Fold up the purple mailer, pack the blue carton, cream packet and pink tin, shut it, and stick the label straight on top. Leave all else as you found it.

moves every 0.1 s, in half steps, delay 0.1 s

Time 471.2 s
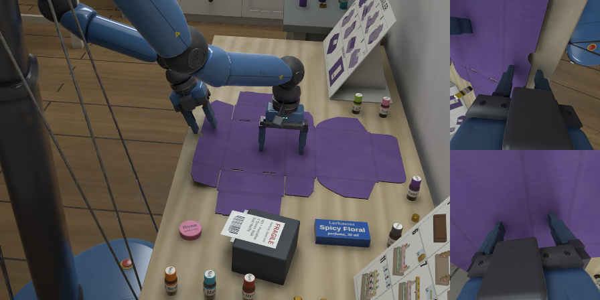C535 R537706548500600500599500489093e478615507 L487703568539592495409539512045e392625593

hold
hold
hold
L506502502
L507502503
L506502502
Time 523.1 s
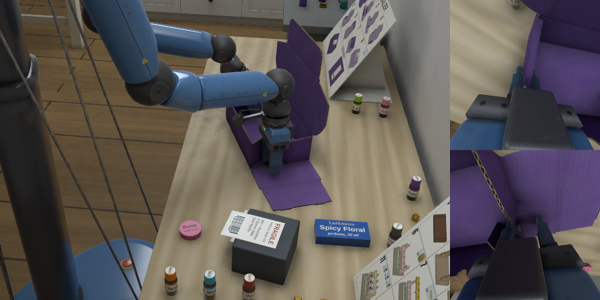C535 R528705530500600500524500403045e461625492 L522704592543590511525500403013e421629585

R461502531
R463500519
R474500510
R483502504
R490502502
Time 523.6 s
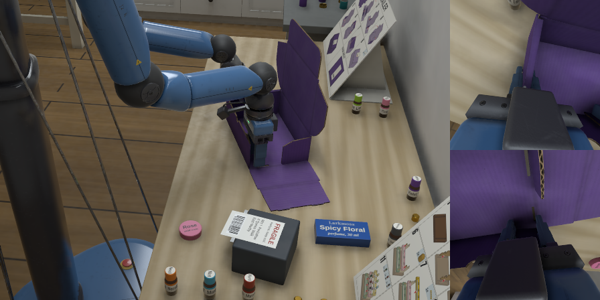C535 R520705536500600500524500403045e456626492 L522704592543590510523500403013e421629585

R508492497
R537474485
R551444476
R542416474
R534414460504498502500
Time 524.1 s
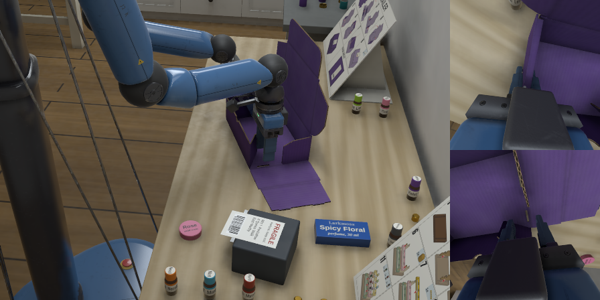C535 R526695532500600500524500403045e458626492 L522704592543590511524500403013e421629585

R537430440507498503500
R540454421512500503500
R545480410515500504500
R545498404517500505500
R545508406519500506500
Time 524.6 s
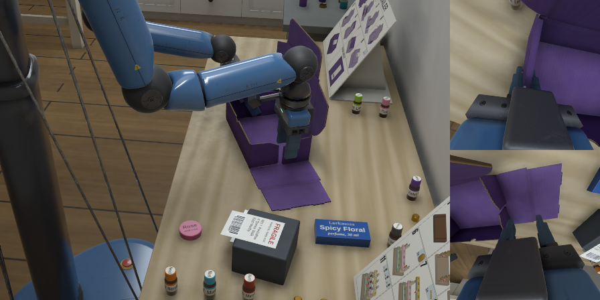C535 R537682512497599512524512404045e461626486 L522704592543590511524500403013e421629585

R539530419519500506500
R529562438522500505500
R517566461518502503500
R505542483510502502500
R502518496
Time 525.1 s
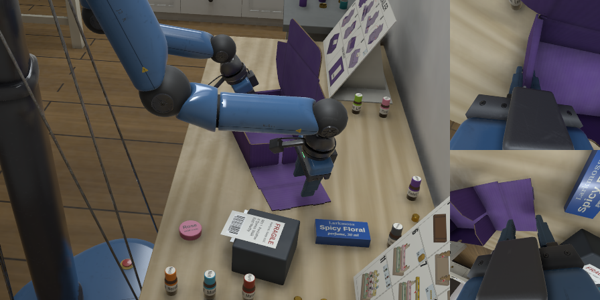C535 R544693495493595530523531408045e470623479 L522704592543590511524500403013e421629585

hold
hold
hold
hold
R504502502
hold
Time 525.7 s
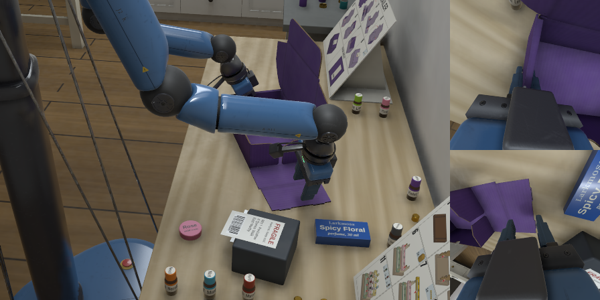C535 R544694495493595530523531408045e470623479 L522704592543590511524500403013e421629585

R503500503
hold
hold
hold
R501518503 L501510503497500492500
R501534503 L503510503495500491500
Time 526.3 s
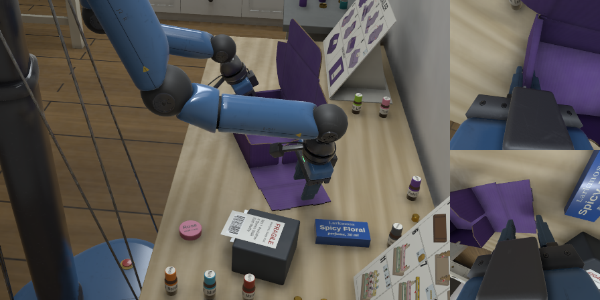C535 R545694495493595530523531408045e471623479 L522704592543590511524500403013e421629585

R500540504 L503510503495500491500
R500536504 L501510503495500491500
R498530510
R497522516
R496510520 L502510501
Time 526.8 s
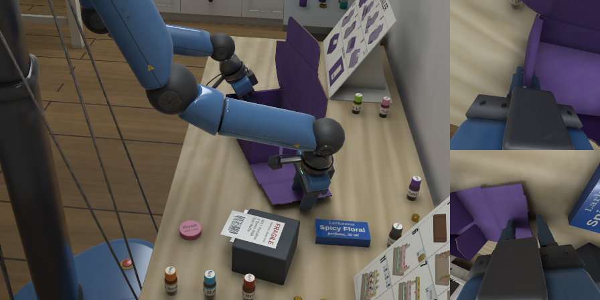C535 R544704496492595530523531408045e473622479 L522704592544590507524495403013e420629585

R493500525
R495484526502500501500
R498464521506500502500
R493442527509500504500 L503510499501500492500
R489428536510500502500 L503510497503500493500
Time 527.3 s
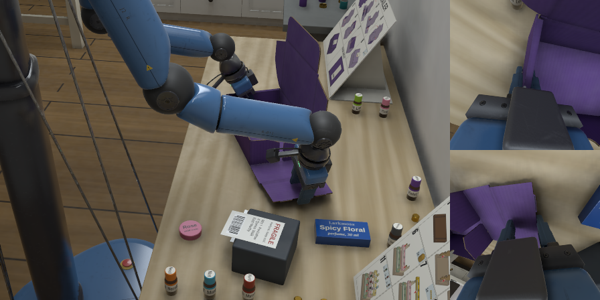C535 R544701501493595531523532408047e471623481 L522704592544590508525496403013e420629585

R488422549510500502500 L503510497503500493500
R486422559511500505500 L503510499503500493500
R485426570511500505500
R482434577512500503500
R481448585
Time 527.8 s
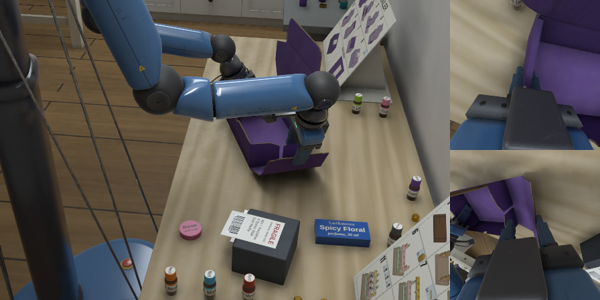C535 R540680514491592538522539411046e466624483 L522704592543590511525500403013e420629585

R478460593506500502500
R477478599 L503510499501500494500
R477496599
R482514588
R487522562
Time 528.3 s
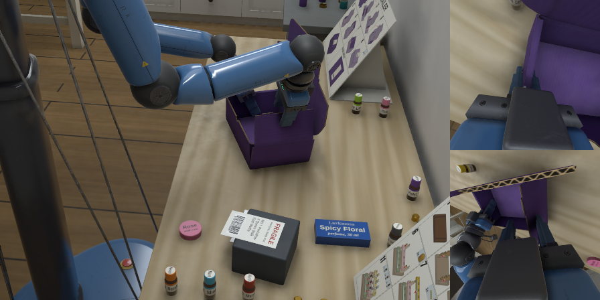C535 R534671539490590542521543412045e464624489 L522704592543590511524500403013e421629585

R503504493
R520482424
R528482388
R531492383502500501500
R531506383
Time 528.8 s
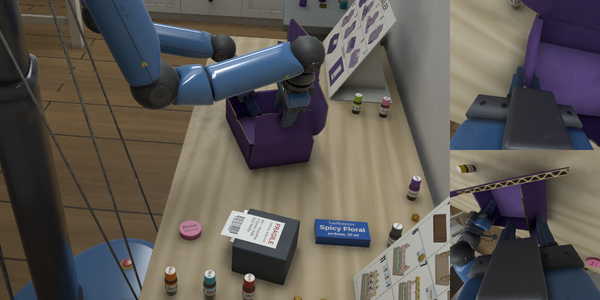C535 R535671532490590542521544413045e465625487 L522704592543590511524500403013e421629585

R530516384502498501500
R529524386502498501500 L502510501
R529532393504500502500
R523552416507500503500
R514570447512500503500
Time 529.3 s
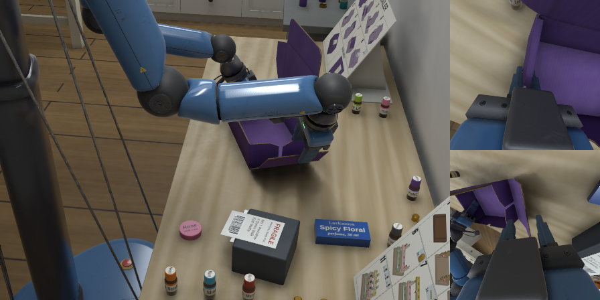C535 R543675502489588546521547414045e470623478 L522704592543590511524500403013e421629585

R506554476510500502500
R502528496
R501510503500500500500
R499504502
hold
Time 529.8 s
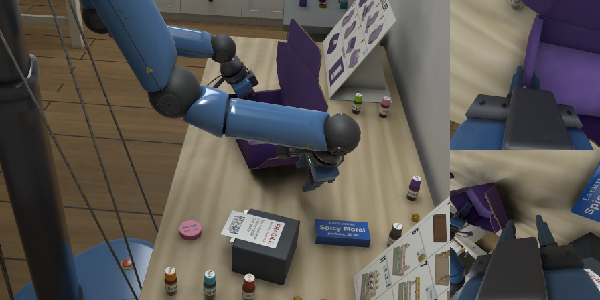C535 R545687495487585552520553418045e475621475 L522704592543590511524500403013e421629585

hold
R506514511500502500525
R508518527
R496486561504500502500
R482452592506500502500
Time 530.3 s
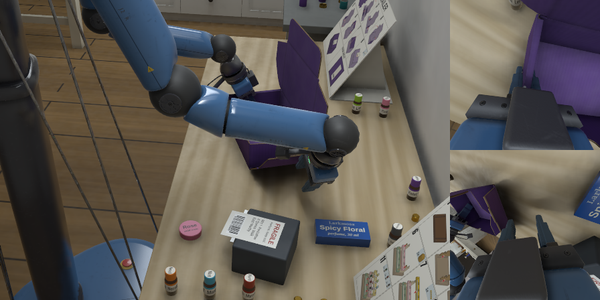C535 R545689498488585552520553418045e475621476 L522704592543590511524500403013e421629585

R475456609506500501500
R473476613508500501500
R474502611509500504500
R478524602507500503500
R487534571498500499500
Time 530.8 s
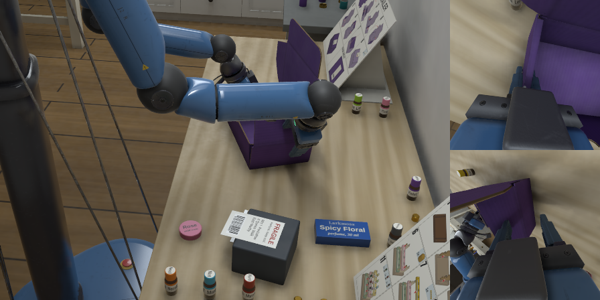C535 R539681526486581557519558421069e468624483 L522704592543590511524500403013e421629585

R492534538489500495500
R497534516483504488500
R499536506481508483500
R501532498484508482500
R503528493486508481500
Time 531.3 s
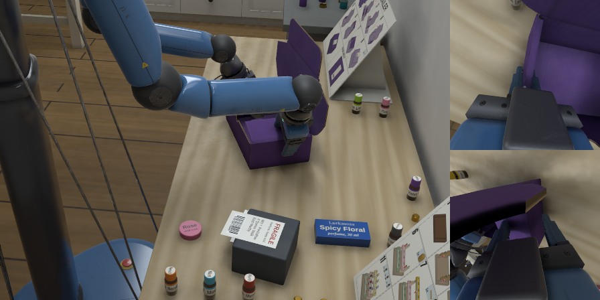C535 R536690537494587549520549415070e464625487 L522704592543590511524500403013e421629585

R503526488487508479500
R504522486486508477500
R504518486483508473500
R504516486481508468500
R504512485477506466500
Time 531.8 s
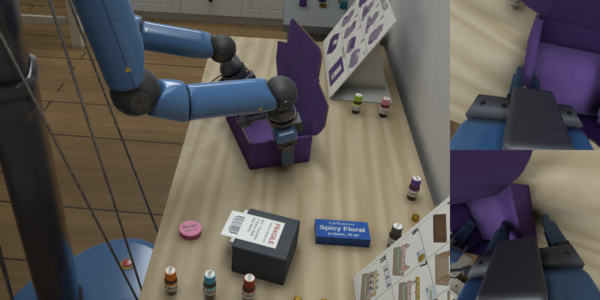C535 R537696534517591537522533408071e453627485 L522704592543590511524500403013e421629585

R504508485474506469500
R504504491483504480500
hold
R503504497
hold
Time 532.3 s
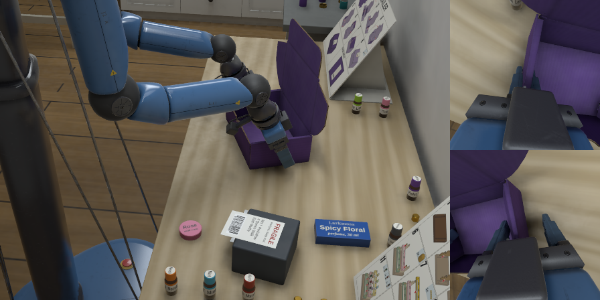C535 R537697531539590522523514404071e445628483 L522704592543590511524500403013e421629585

hold
R505514504486500492460
R505522509474500484460
R502522510481498488460
R501518507493500495460
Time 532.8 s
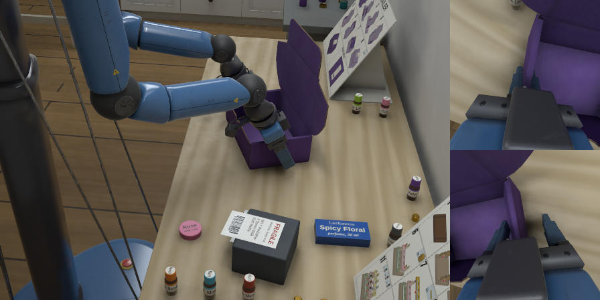C535 R538699532544589514524504403065e446628484 L522704592543590511524500403013e421629585

R499516502498500499460
R501518494497500501462
hold
R502520486
hold
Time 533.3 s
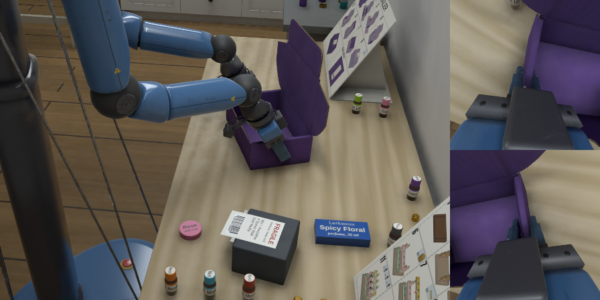C535 R537700535546587516525505403022e446628484 L522704592543590511524500403013e421629585

hold
hold
hold
hold
R501520492
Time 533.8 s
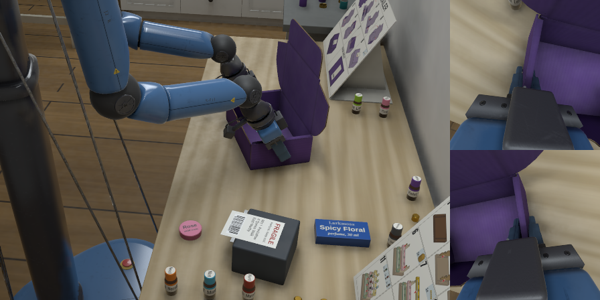C535 R537700535546587516525505403018e446628484 L522704592543590511524500403013e421629585

hold
hold
R500520496490502502510
R500522496491502505503
R496528494489500519500
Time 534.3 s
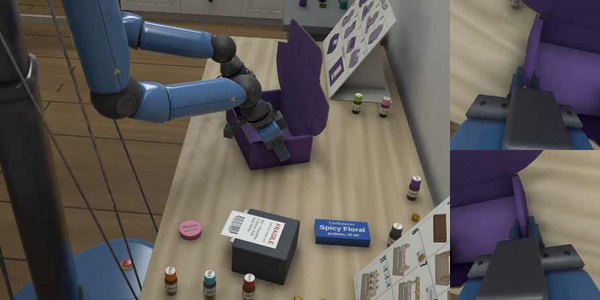C535 R538700534546587514524503403017e446628484 L522704592543590511524500403013e421629585

R492534492487500531500
R497524497490500524500
R502506496
hold
hold
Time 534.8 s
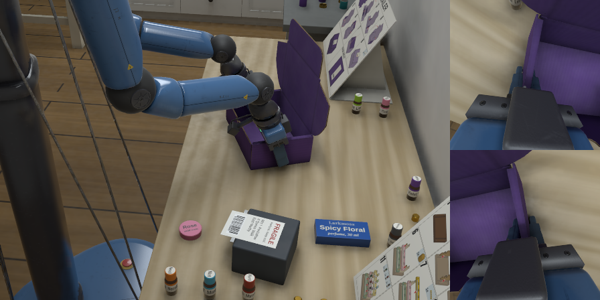C535 R536704534532594509524501403021e452627488 L522704592543590511525500403013e420629585

R502504496497500501479
hold
hold
R500504500500500500500
hold
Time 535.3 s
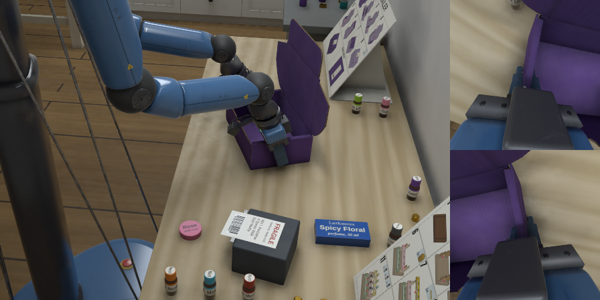C535 R536704533532595508524500403013e452627488 L522704592543590511524500403013e421629585

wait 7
R506500502505500483506 L503512503501500492506
R508496506509500469500 L502512505
R508502506507500473500 L504514506
R507512505 L504516506501500498500
R505520504 L504520506
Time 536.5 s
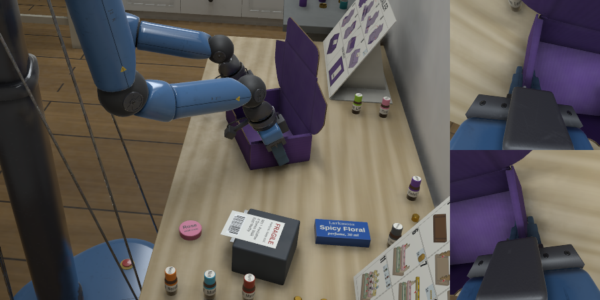C535 R537703533541591510524500403013e449628486 L522703592545588511524500403014e420629585

R505524504 L505522504
R503524503 L505522504
R501524503505500489506 L505522504
hold
hold
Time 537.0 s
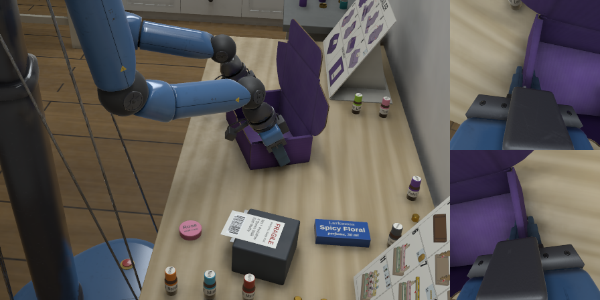C535 R538704534542590510524500403014e449628487 L522704592543590511524500403014e422629585

hold
R500508500501500492526 L503508503501500494527
R502494501 L504494502
R503490499 L504488502
R498482499502500494500 L499480502
